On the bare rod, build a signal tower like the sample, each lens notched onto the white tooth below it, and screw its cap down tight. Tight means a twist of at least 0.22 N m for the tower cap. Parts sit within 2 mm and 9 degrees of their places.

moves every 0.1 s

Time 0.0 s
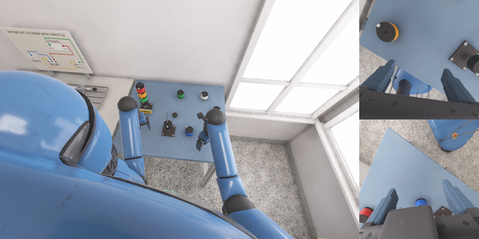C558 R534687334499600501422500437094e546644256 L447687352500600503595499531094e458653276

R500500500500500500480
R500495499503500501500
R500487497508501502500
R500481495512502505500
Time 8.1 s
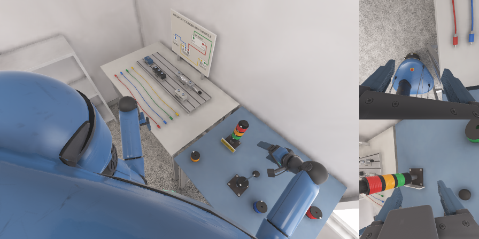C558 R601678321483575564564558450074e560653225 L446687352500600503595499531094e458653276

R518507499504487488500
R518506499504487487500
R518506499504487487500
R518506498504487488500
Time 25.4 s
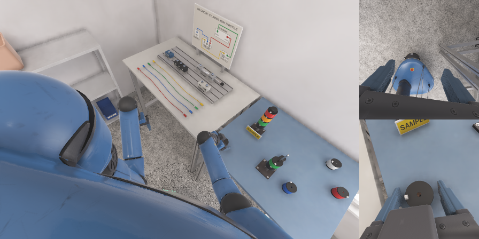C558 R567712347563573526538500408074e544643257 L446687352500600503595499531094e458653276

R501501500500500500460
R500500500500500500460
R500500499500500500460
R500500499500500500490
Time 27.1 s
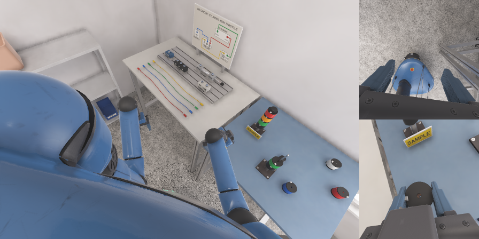C558 R570695345553577535544510411049e548648247 L447687352500600503595499531094e458653276

R513472492495488509500
R513475492494486508500
R513476491495484507500
R513478490496483506500
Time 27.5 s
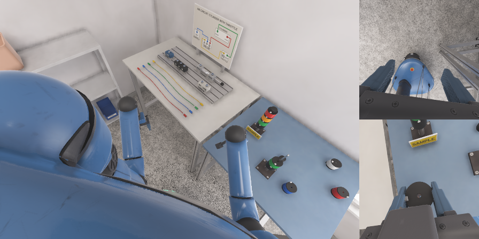C558 R575685342537585538560510421049e552650240 L446687352500600503595499531094e458653275

R513479490497483505500
R514480489497483504500
R514481488498482503500
R513482487499482503500
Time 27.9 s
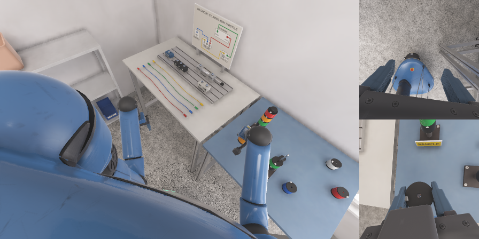C558 R581675337520588543579512439049e556651238 L446687352500600503595499531094e458653276

R513484486500482502500
R514485486501482501500
R514486486502482501500
R514487485502482500500
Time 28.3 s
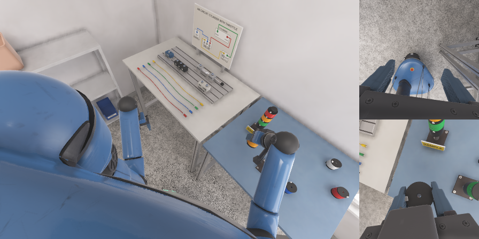C558 R588668330503587548593515467049e559651235 L446687352500600503595499531094e458653276

R515488485503482500500
R515488485504482500500
R515488486504483499500
R515489487505483498500
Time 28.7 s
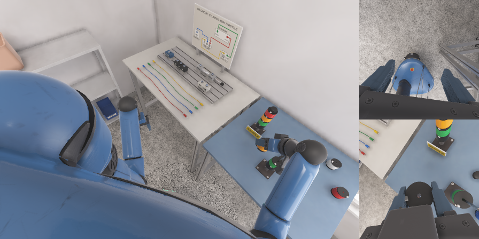C558 R594663323490584553599515495049e562651233 L446687352500600503595499531094e458653276

R516489488506483498500
R516489488506483498500
R516489490506483497500
R516489491507484497500
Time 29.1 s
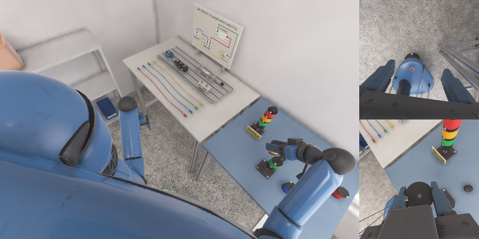C558 R601658318478579557597510522049e567651233 L446687352500600503595499531094e458653276

R519487491508485497500
R522486490509486496500
R524486490508490496500
R524488491506495497500
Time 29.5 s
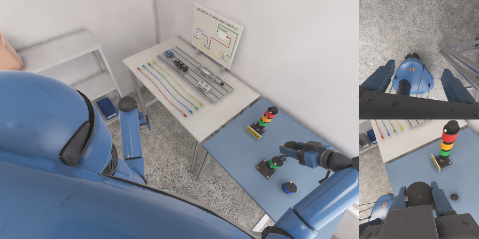C558 R610653314472574561592502540049e573649234 L446687352500600503595499531094e458653276

R518494493503498498500
R510502496
R505503499500501500500
hold
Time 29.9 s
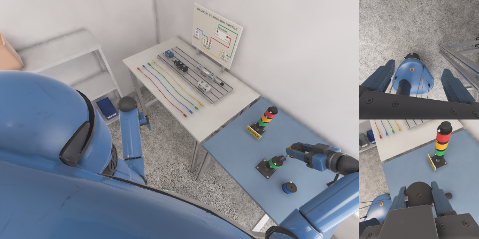C558 R616652312472573563591500541049e576649234 L446687352500600503595499531094e458653276

hold
hold
R499506499
R499513499
R500514500
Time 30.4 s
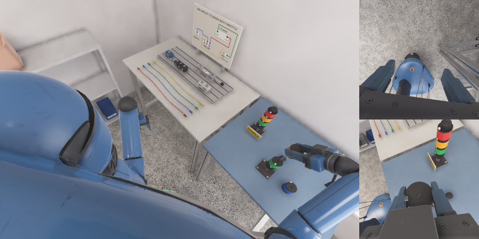C558 R615654312472573563591500541049e575649233 L446687352500600503595499531094e458653276

R500511500
R500509500
R500510500
R500514499500499500500
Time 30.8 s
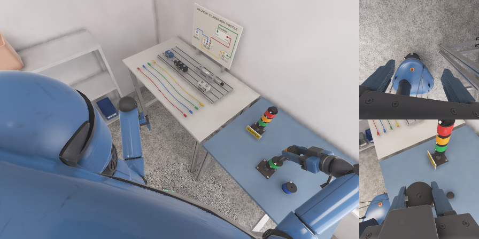C558 R616660312472573563591500541049e573650232 L446687352500600503595499531094e458653276

R499519499500496500500
R499525499500492500500
R499530499500489500500
R499528499500489500500
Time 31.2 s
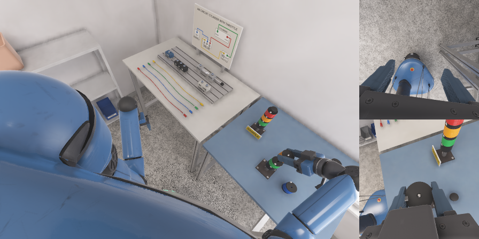C558 R615671312465573559586500551049e574650232 L447687352500600503595499531094e458653276

R499524499499491500500
R500517499499495499500
R500510500
R499507500500500500500
